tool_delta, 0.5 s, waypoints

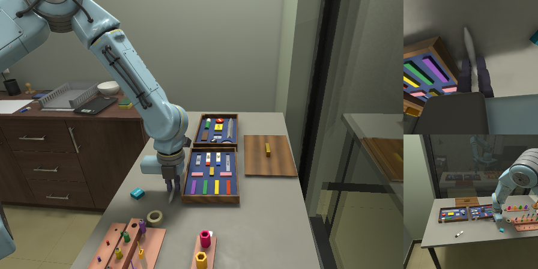R -98 471 549, 0 100 -1, -99 0 12, 9. Camera 486, -3 50 87, 100 6 0

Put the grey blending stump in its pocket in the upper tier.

R489487462500500500497
